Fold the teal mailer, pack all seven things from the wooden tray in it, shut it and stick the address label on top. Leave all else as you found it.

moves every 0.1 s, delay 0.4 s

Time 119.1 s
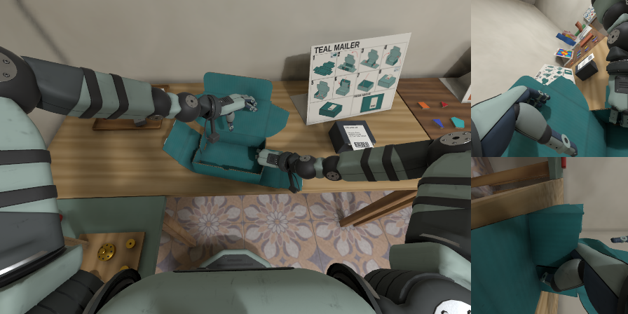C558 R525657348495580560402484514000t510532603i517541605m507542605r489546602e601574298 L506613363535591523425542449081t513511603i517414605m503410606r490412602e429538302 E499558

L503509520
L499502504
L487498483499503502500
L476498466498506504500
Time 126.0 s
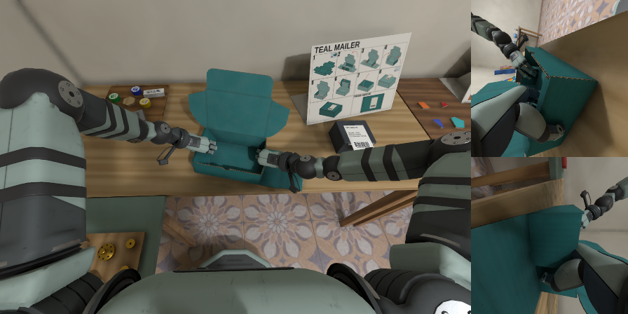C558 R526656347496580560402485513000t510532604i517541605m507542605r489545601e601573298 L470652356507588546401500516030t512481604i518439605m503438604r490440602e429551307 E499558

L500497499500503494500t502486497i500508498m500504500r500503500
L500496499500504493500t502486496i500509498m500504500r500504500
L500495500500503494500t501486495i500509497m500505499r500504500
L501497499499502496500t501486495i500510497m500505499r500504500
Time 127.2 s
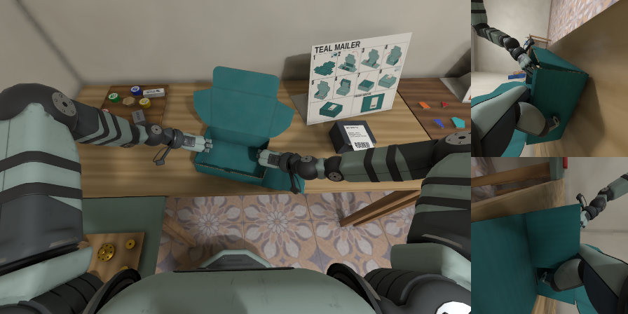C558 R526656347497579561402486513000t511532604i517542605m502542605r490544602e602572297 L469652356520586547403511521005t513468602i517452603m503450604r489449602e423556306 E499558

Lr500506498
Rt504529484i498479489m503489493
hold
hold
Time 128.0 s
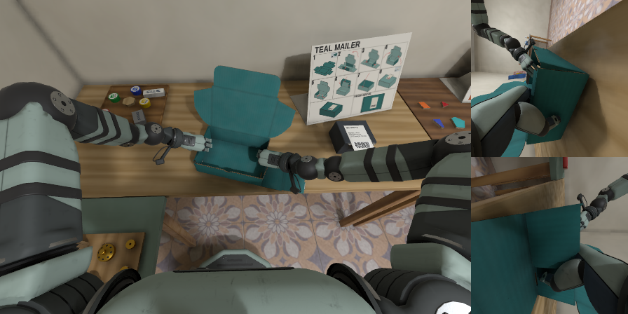C558 R526656347497579561402486513000t511532603i517542605m503542605r490543601e602572297 L469651357520586547403511521004t513468603i517452604m504451604r489449602e423555306 E499558

L500519499m500503499r501503499
Rm499491495r500499500 L500521499t503485495i500506498
Rt503529485m501490493 L499516499499500501500m500502500r500502499
Rm502488492 Lt505485495
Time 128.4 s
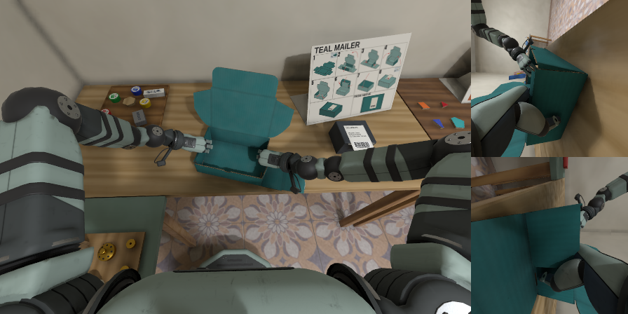C558 R526656347497579561402486513000t511532604i517542605m505542606r490543601e602573298 L469654357521585548403511522004t511469603i517453604m504451603r490450602e423559308 E499558

Rt503529485m503487491r500498499 L499515499
hold
Rt502529485m501489493 Lt505486495i499505498r500501500
Rm501490495r500499500
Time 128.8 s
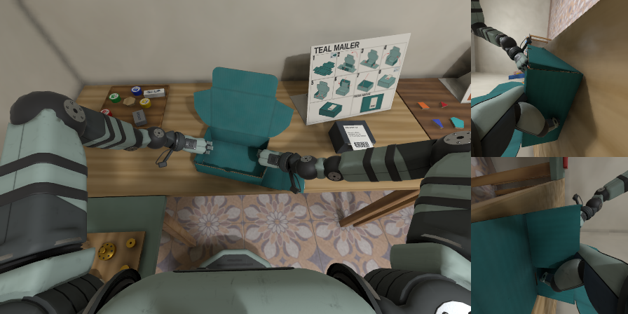C557 R526656348497579561402486513000t510532604i517542605m502542605r490543602e601573298 L470655358520585548403511521005t509470603i518453604m504451604r490450602e423561309 E499558

Rm500492495
Rm501490494 Lt504488496i500504498
Rm502488492r500498499 L499509499t502495499i500502500m500501500r500501500
L499504499t501500500i500499500m500499500r500499500
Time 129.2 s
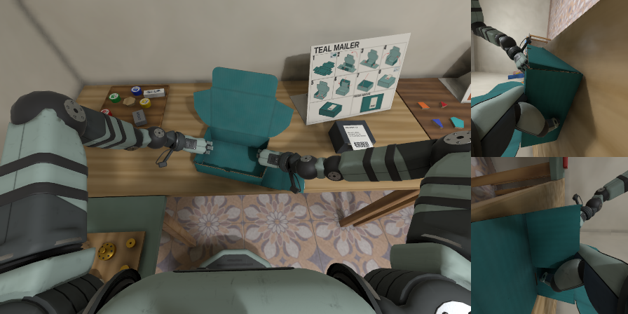C557 R526656348497579561402486513000t510532604i517542605m502542606r490543602e601573298 L470656358520586548403511521005t509470603i517454604m504452604r489450602e423560309 E499558

Rm503487492 L499498499t500501500
Rm501489493r500499500 L499493499i500499500m500499500r500499500
L499493499t500501500i500499500m500499500r500498500
Rt502529485m501490494 Li500498500m500498500r500498500
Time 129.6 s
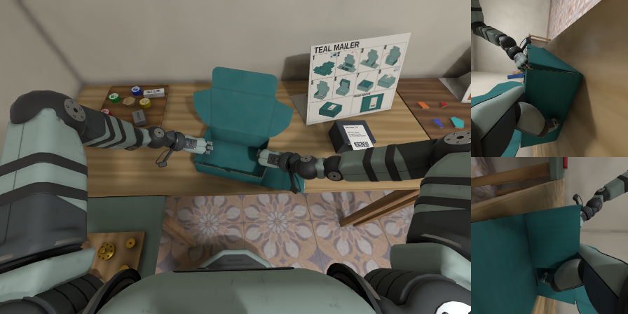C558 R526656347497580561402486513000t510532604i517542605m503541605r489543602e602572298 L470655357520586547403511521007t509471603i517453604m504451604r489450602e424560308 E499558

Rm500492496r500498499 Li500499500r500498500
Rm500491495 L500499499
Rt501529485m500490494 Lt504501501i501499502m500501501r500503500
Rm499492495 Li501501501m500503501r500505500
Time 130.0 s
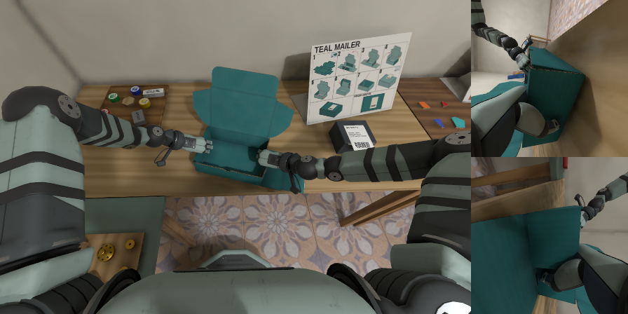C558 R526656347497580561402486513000t510532604i517542605m504542605r489543602e602572297 L469653356520586547403511521011t509473604i517451604m504450604r489448602e423557307 E499558

Li501503501
Rm498494497 Lt501500500i500505500m500505500r500505500
Rm502488492 Li500505500m500505500r500505500
Rm502486491 Li500506500m500505500r500501500
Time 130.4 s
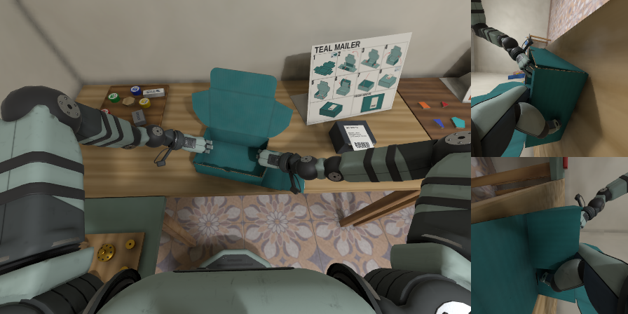C558 R526656347496579561402486513000t510532604i517541605m506542605r489543602e602572297 L469653356520586547403511521012t512474604i518450605m504450605r489450602e423557307 E499558

Rm502487492 Lt500497500i500503500m500501500r500501500
Rm501489493 Lt501489497i499504498m500501499r500502499
Rm500490494 Lt502481494i499508496m500503498
Lt503478492i499509495m500505497r501503499
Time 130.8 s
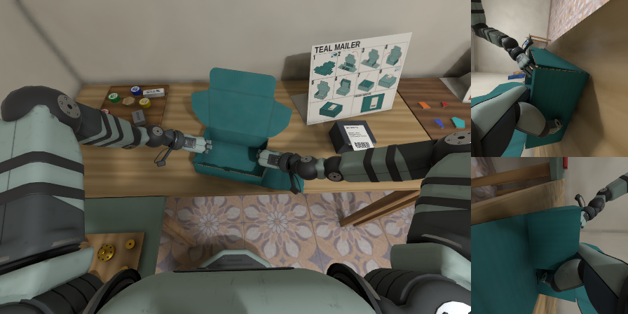C558 R526656346496580560402486513000t509532604i517541605m503542605r489544602e602572297 L469653356520586547403511522009t512476605i518455606m504455606r489454603e423557307 E499558

Rm499494497 Lr501504499
Rm497498500 Li499511495m500506497
Rm497497499
Rm499492496
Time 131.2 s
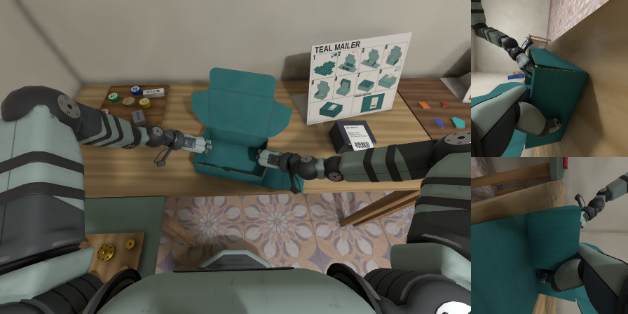C558 R526656347496579561402486513000t509532604i517541605m507542605r489543602e602572297 L469653356520586547403511521005t512473604i518456605m503455605r489454602e423558307 E499558

Rm500489494 L500498499i499510496
L500496499
R500500499 L500494499
Rm501488492
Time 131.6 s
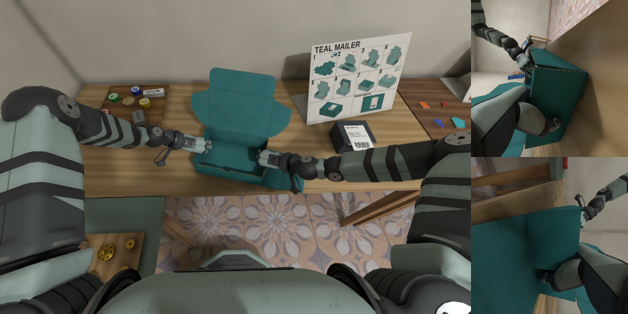C558 R526656346496579561402486513000t509532604i517541605m504542606r489544602e602572297 L469653356520586547403511522005t512473604i518457605m503455605r490454603e423558307 E499558

hold
hold
Rm500492495
hold
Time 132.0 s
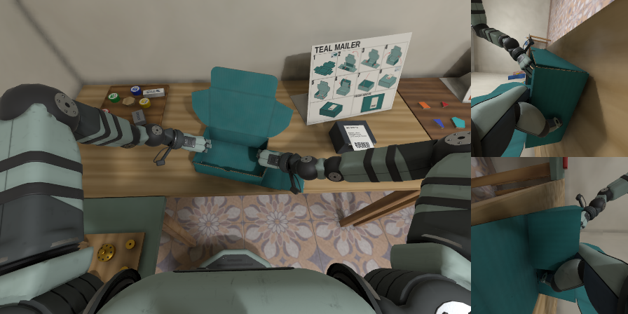C558 R526656346496579561402486513000t509532604i517541605m504542605r489543602e602572297 L469652356520586547403511522005t512473604i518457605m503455605r489454603e423556306 E499558

Rm499493496
Rm498494497 L499499499
hold
Rm500491495 Lt502480493r500505498
Rm501489493
Rm500490494
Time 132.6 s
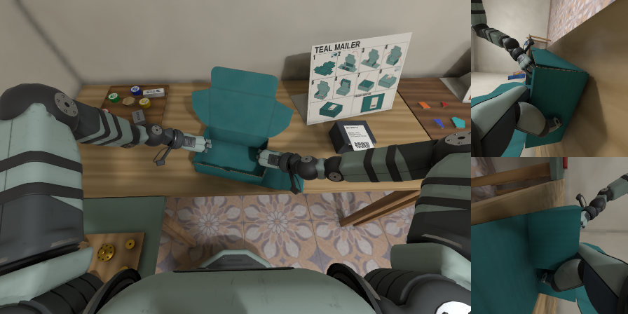C558 R526656346496579561402486513000t509532604i517541605m504542606r489544602e602572297 L469652356520586547403511522005t512473604i518457605m503455605r489454603e423556306 E499558

L499501499
Rm502487492 L499507499
L500511499t502481493i499509496
L500511499t502482494m501505498
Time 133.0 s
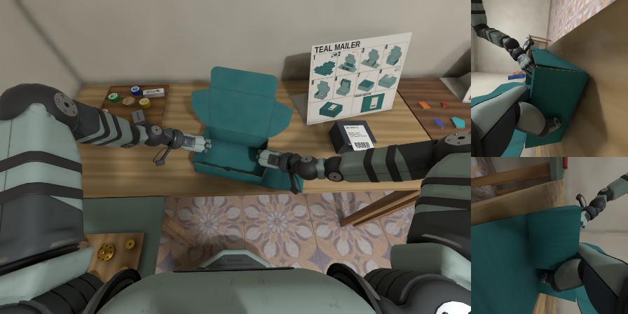C558 R526656346496580561402486513000t509532604i517541605m503542605r489544602e602572297 L469652356520586547403511522005t512473604i518457605m503455605r489454603e423556306 E499558

Rm501488493 L500513499
L499517499t503482494i499508497
Rm501490494 L499518499i499509496r501504499
Rm500492495
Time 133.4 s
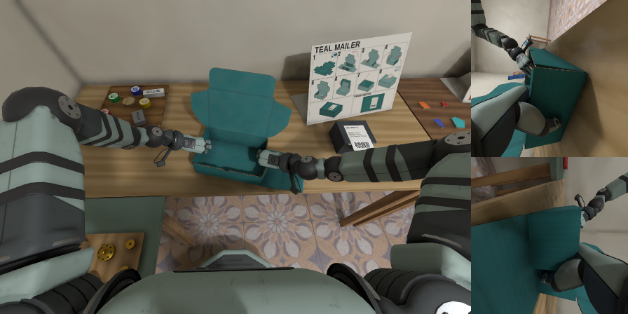C558 R526656347497579561402486513000t509532604i517541605m503542605r489544602e602573297 L469654357520585548403511522005t511473604i518457605m503455605r489454602e423559307 E499558

Rm501489494
Ri498479489m502487492
Rt503529485m500491495
Rm501490494
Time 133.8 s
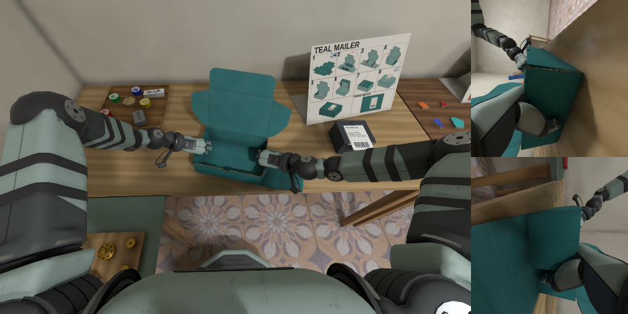C557 R526656347496579561402486513000t509532604i517541605m502542605r489544602e601573298 L469656358521585548403511522004t509473604i517457605m504456605r489454603e423561308 E499558

Ri498480489m500492495r501497499
Rt502525488i498483491m499493496 L499512500t503489497i500505498m500502499r501503499
Rt501518493i499488494r501498500 L500508500499501500500t501498500i500501500m500501500r500501500
Rt501513496i499491496m500496498 L500504501499503499500t500501500i500499500m500499500r500499500
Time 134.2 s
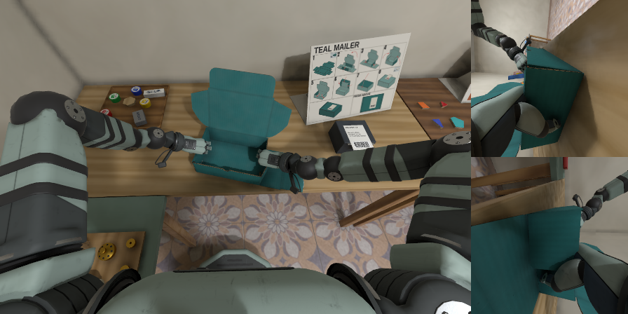C557 R526656348497579561402486513000t509532604i517540605m505542605r489544602e601573298 L469656358520585548403511521004t509473604i517457605m504456605r489454603e423561309 E499558

Rt502509497i499493497 L501499502499503499500
Rt502507498i500495498m501497498 L501490502498502500500i500499500m500498500r500498500
Rt502506499i500496499m500498499 L501475499493500503500t500500499i500499500r500498500
Rt502505499 L500462496488498506500t500502499i500496500m500496500r500496500e504465493
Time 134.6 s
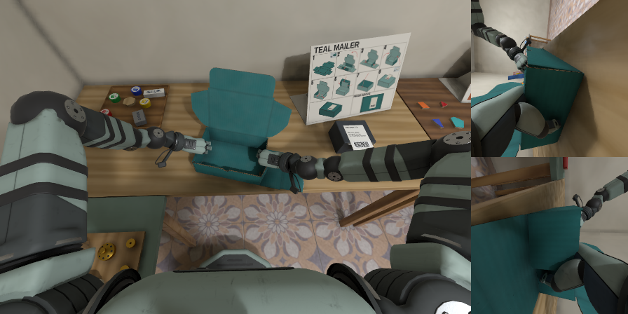C558 R526656347496579561402485513000t509531604i517541605m502542605r489544603e602573298 L469655357521586547403511523007t508475604i517457605m504455605r489454603e423561308 E499558

Rt502504499e501503499 L501455497486496507500t502506500i500487500m500490500r500493500
Rt501503499i500498499m500499499 L505458497484494506500t503509500i500485500m500488500r501491499
Rt500501500i500501501m500499500r500499500 L514467495483493506500t503510500i501486500m500487500r501488499
Rt500501500i500502501m500501500r500500499 L526479494484493506500t502510500i501489500m500488500r500487500
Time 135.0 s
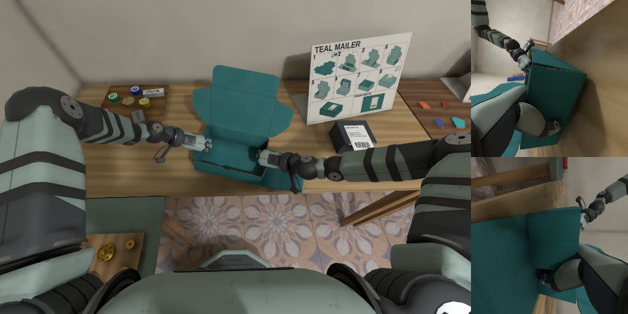C558 R526656346496580560402486513000t510530604i517542605m503542605r490543603e602572296 L470648357519590539403510523010t509476604i517455605m504453605r489452603e425551305 E499558

Rt500501500i500502501r500501500 L539495491485493506500t501510500i501489500m500488500r500489500
Rt500500499i500502501m500502500r500501500 L543510489486493505500t501511500i500489500m500489500r500488500
R501499498500501500500t500499500r500501500 L533526491490495503500t500510500i500490500m500490500r500489500
R502498496500502500500t500496500i500505500m500504500r500504500 L518538495495497502500t500505500
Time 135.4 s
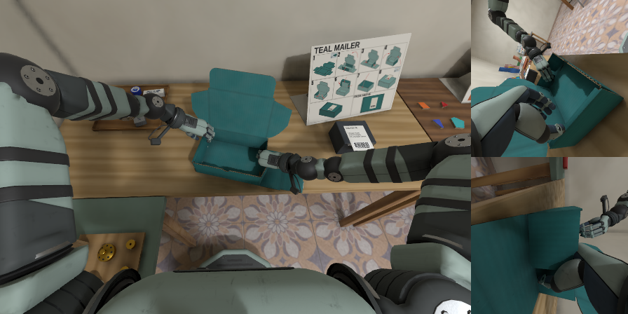C558 R526656347496580560402486513001t509528605i517542605m503543606r489543603e602574296 L475632354506599515401505510038t512488604i517437605m504437605r490438602e431540303 E499558

R501498495500502500500t502493500i500511501m500509500r500509500 L506548498
R501497496501502500500t502491500i500513501m500511500r500511500 L500547499t500499500
Rt502490500i500513500m500511500r500512499 L498538499
R496498499i500509499m500509500 L499526498
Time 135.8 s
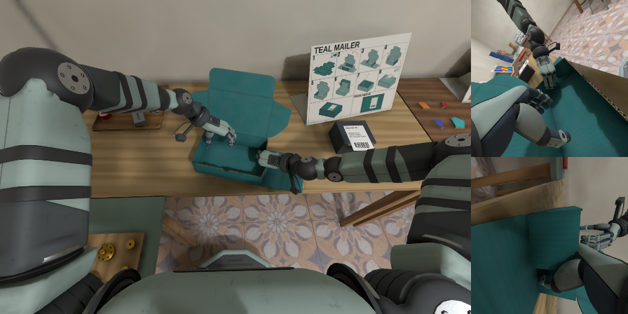C558 R526656346497580560402486514003t509528605i517544606m503544606r489545603e602573296 L489640351500600501400500502061t512498604i518425605m504425605r489426602e441547307 E499558

R486498502t501497500i500505499r500505500 L499512498
R477498505t501500500
R473499507t501501500 Lt500498501
R481498505t501502500 Lm500499501
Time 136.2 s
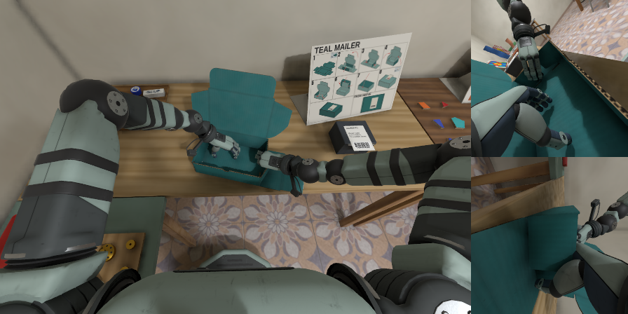C558 R527655345498579561402485516029t512517605i517559606m503558606r489559602e603573296 L490658351500600500400500502063t513499604i518424605m504424605r489424602e443560311 E499558

R499495500 Lt500497501
R513490496498500501500 Li500499500m499498501
R516485495496501502500t500501500 L498509498
R512479496492502502500 Lt500497500
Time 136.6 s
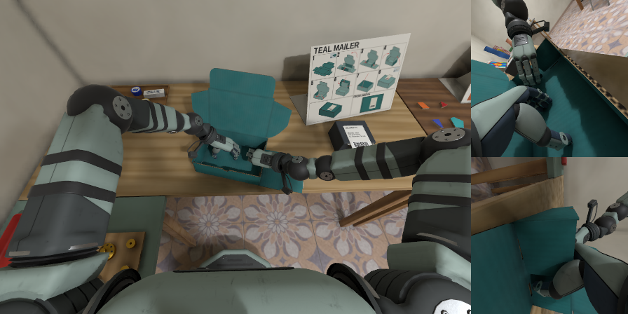C558 R518655348498579561402485516032t512516605i517561606m503561606r489561602e596574302 L490658352500600501400500502063t513499604i518424605m504424605r489424602e443560312 E499558

R507473497488502504500e511477488 Lt500496500
R504468497485503505500e510476487 Li500498500
R504466497484504505500 Lm499497501
R503471498486503504500 Lm499497502
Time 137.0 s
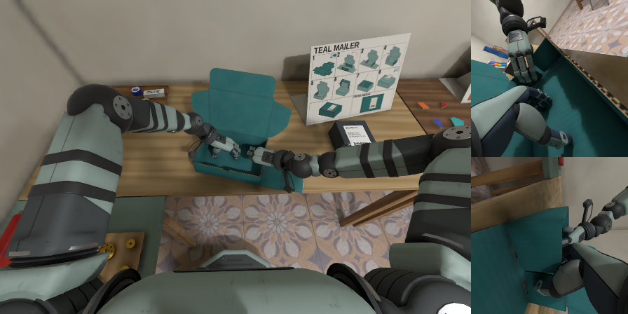C558 R523648346497583556403484518030t513518605i517561606m503561606r489561602e601567298 L490658352500600501400500502063t513499605i518424605m504425605r489424602e443560312 E499558

R501485499 Lt500495501
R500496500498500501500
hold
Li500501500
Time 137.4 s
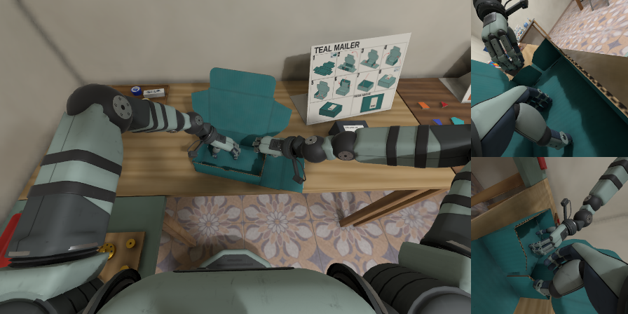C558 R525636344493592539405482526030t513518605i517561606m503561606r489561602e605557292 L490658352500600501400500502063t513499604i518424605m504424605r489424602e443560312 E499558

Lt500494500m499496501
hold
R500501501
R500501502
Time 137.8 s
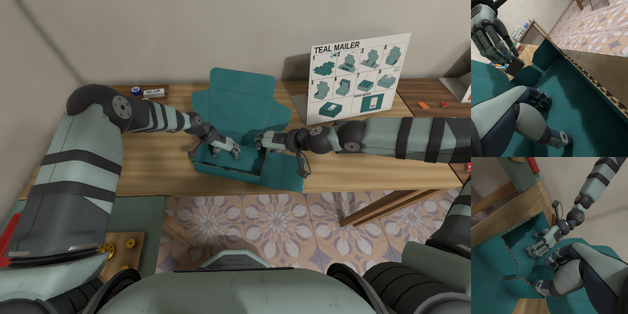C558 R525634344492593535405482527030t513518605i517561606m503561606r489561602e605556292 L490658352500600501400500502063t513499604i518423605m504424605r489424602e443560312 E499558

Lm499496502
Lt500494501
hold
Lt500493501
R500500500t500498500i500503500m500498499 Lm499495501
Rt500490501i499511501m500487491r500494498 Lt500493500
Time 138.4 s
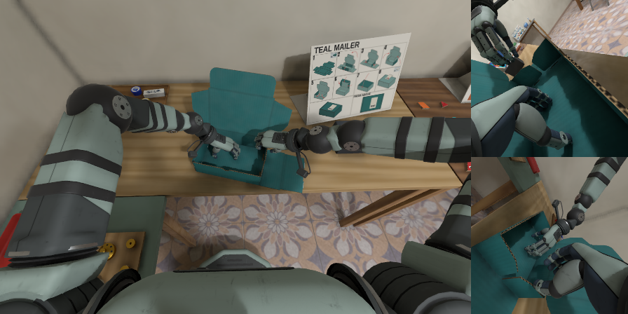C558 R525634344492593535405482527030t513518605i517561606m503561606r489561602e605556292 L490658352501600501400501502063t513498605i518423605m504424605r489424602e443560312 E499558

Rt500480500i497520500m501477475r501477483
Rt500476499i496522498m502481466r502473465
Rt500481498i497516497m501490471r503483460
Ri498508498m501498483r501495475
Rr500500488
Rm500500496r500500495
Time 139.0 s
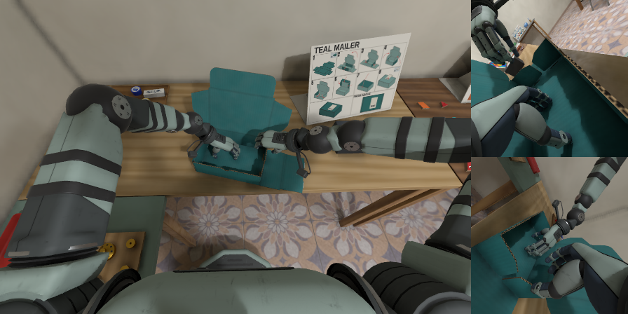C558 R525634344492593535405482527042t513504605i516577606m504541588r489544592e605556292 L490658352500600501400500502062t513498604i518423605m504423605r489424602e443560312 E499558

Lm498496501
Rt500504501i500496501
R511503498496502502500t500508501i500491500
R525507495490504504500t500510497i500489495 Lm498496502
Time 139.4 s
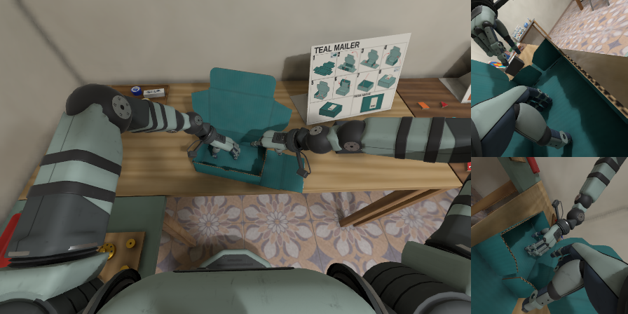C558 R525634344492593535405482527060t513490603i513589604m505537564r492533558e605556292 L490658352501600501400500502062t513498604i518423605m504423605r489424602e443560312 E499558

R534509494486504505500t500511492i500489491
R536510494486504505500t500510488i500491488
R535512494488504504500t500509489i500497494
R534516494489504503500t500504494i500496496
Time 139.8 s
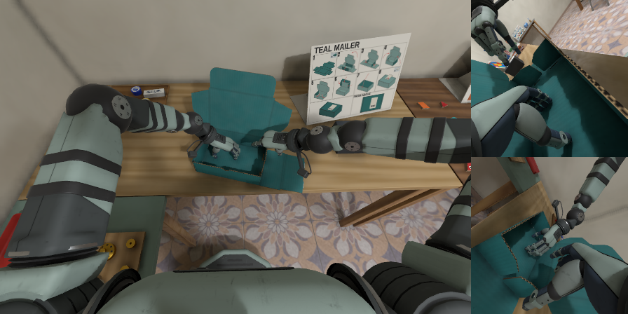C558 R529635343491595531406481530050t513496604i513581604m505537562r492533556e609557289 L490658352500600501400500502062t513498604i518423605m503423605r489424602e443560312 E499558

R533521494493503502500t500501499i500499500
R532525493496501501500i500499499m500500499r500500499
R531528493t500501499i500499499m501500500r500501500
R531530493t499500500i499500500
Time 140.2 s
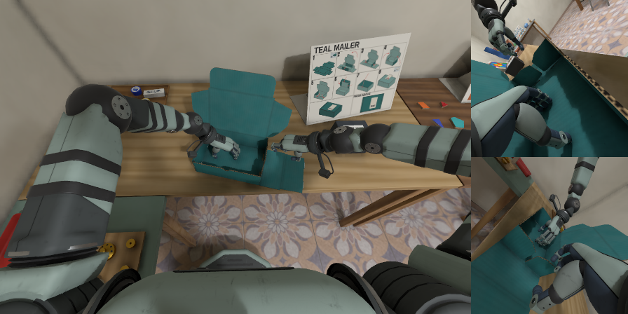C558 R546641340485598511410482540031t513510592i513570593m505537562r492533556e615560282 L490658352501600501400501502062t512498604i518423605m503424605r489424602e443560312 E499558

R522521495i500501500m500500499r500500499 Lm499495501
R509509498t499500500i500501500r500500499
Rt500500499i500500499r500500499 Lt501493501
hold
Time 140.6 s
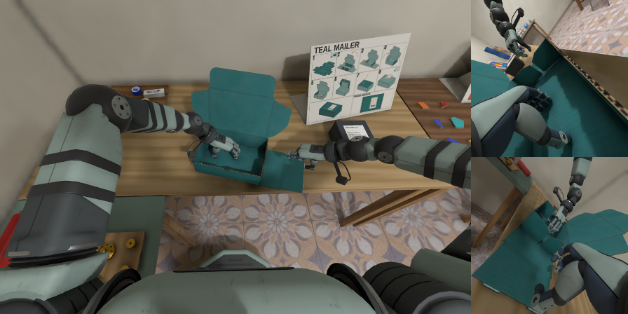C558 R560653337484598507411483541030t513510591i513569592m506537562r492534555e618566278 L490658352501600501400501502062t512498604i518423605m503424605r489424602e443560312 E499558

R499500500
R499509501500501500500t500501500i500498500m500500501r500500501e499507503 L499511498
R499521502t501500500i500499500 L498514498
R496519503t500499500
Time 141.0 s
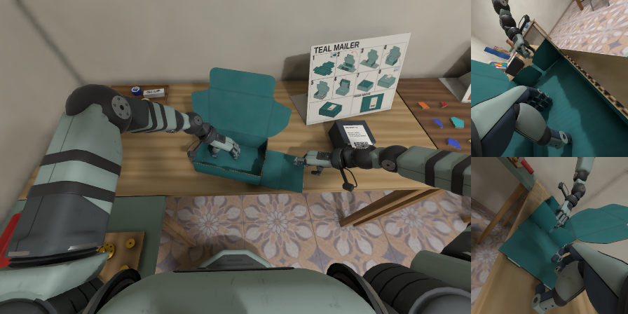C558 R562655336484598508411483541031t512510591i513569592m505537561r492534554e618567277 L490658352501600501400501502062t513498604i518423605m503424605r489424602e443560312 E499558

R490509504t500499500i500499500 L498515498
R487504503t500501500
R486504503
R490504503t501502500 Lt500493500m498494501
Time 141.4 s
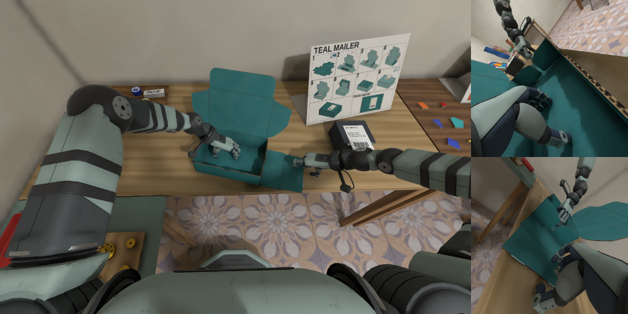C557 R562661337484598508411483542030t513510591i513568591m505537562r492534555e617570280 L490658353500600502400500502062t513498605i518423605m504424605r489424602e443560313 E499558

hold
hold
L498514498
R497503501
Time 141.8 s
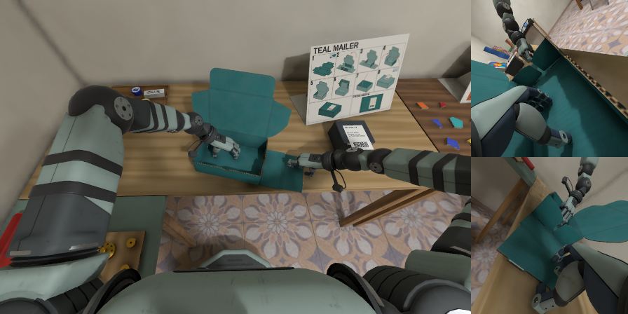C557 R557661339485599508411483542029t512511591i513567592m505537562r492534555e615570284 L490658353500600502400500502062t513498605i518423605m504424605r489424602e443561313 E499558

R494503501
R490502502t500502499 Lm498493502
R490502502
R491502502500500501500t502503499 Lt500492501
Rt503504499
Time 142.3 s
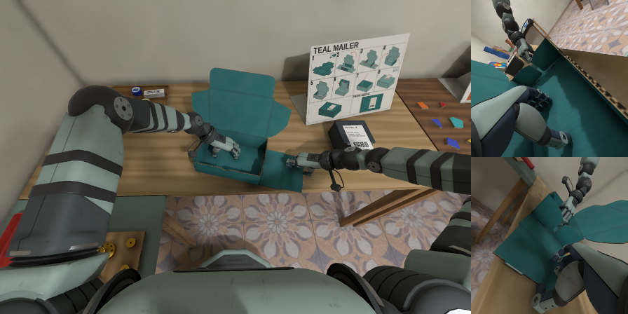C557 R557661339485599508411483542029t512510591i513567592m505537562r492534555e615570284 L490658353500600502400500502062t513498604i517424605m503424605r489424602e443561313 E499558

Lm498492502
Rt504504499 Lt501491501m498491502
R492500502500500502500t504505499
R493497502500500503500t505505499
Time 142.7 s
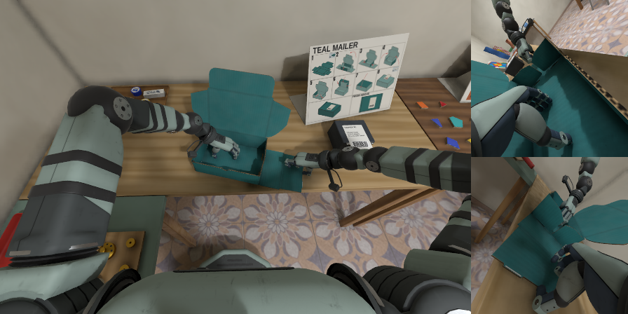C557 R555661339486599508411484543031t511508591i513567592m505537562r492534555e614570285 L489658353500600502400500502062t512499604i517424605m503425605r489424602e442561313 E499558

R492494501502499505500 Lt501490500m498490501
R492489501503499507500t505506498
R491484501504500510500
R489479501506500514500t504507497
R486477502508500516500t504508496
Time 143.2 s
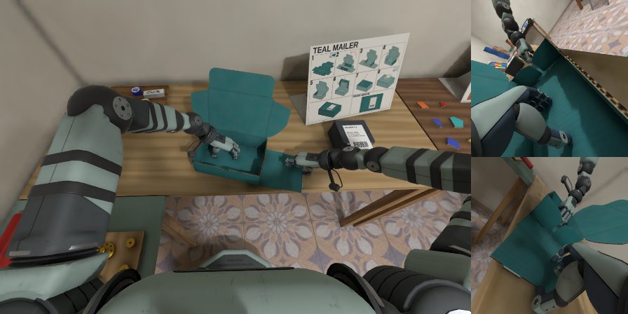C557 R555660338483598509411481542031t512508592i513567592m505537562r492534555e614570283 L489658353500600501400500502062t513498605i518424605m503425605r489424602e442561313 E499558

R489480503507500514500t500502499
R490483503506500512500t498497501 Lm499492502
R489485503505500510500t497497501 Lt501492501
R497495501501500503500t498497501 Lt501492501m499493502
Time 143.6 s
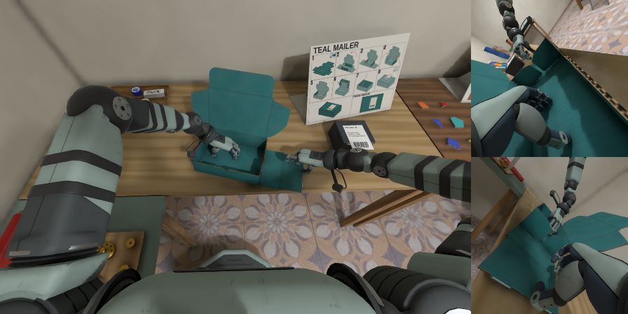C557 R552651339464591518417460539024t516515589i513567592m505537562r492534555e619572278 L490658353500600502400500502062t512497604i518424605m503422605r489424602e443561312 E499558

R511509498496500494500t499499500 Lt501492501
R519518496494500489500
R520520496494500487500
R516522497495500488500
